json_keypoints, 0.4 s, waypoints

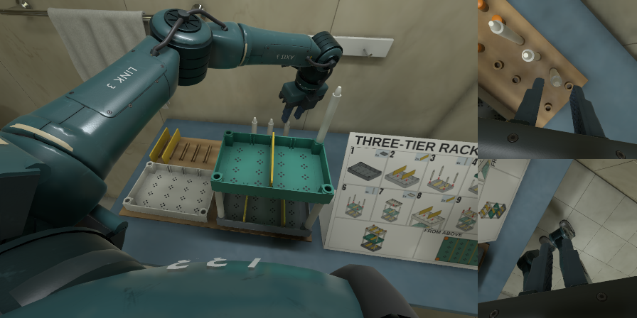R 331 -280 254, 1 1 -100, -43 -90 -1, 14. L 633 151 181, 17 21 -96, 78 -63 0, 34. Base. Head 29 47. Camera 99 38 553, 60 33 -73, 48 -88 0
{"right": {"points": [329.4, -280.2, 373.6, 337.8, -264.3, 253.8, 323.2, -294.7, 253.5]}, "left": {"points": [612.6, 125.9, 296.7, 653.9, 134.2, 181.2, 612.2, 167.9, 181.2]}, "base": [0.0, 0.0, 0.000], "head": [0.500, 0.819]}

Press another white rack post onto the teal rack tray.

{"right": {"points": [329.4, -280.3, 373.7, 337.8, -264.5, 253.8, 323.1, -294.9, 253.5]}, "left": {"points": [614.6, 132.7, 281.7, 652.8, 143.5, 166.2, 617.3, 172.1, 166.2]}, "base": [0.0, -0.1, 0.000], "head": [0.498, 0.819]}
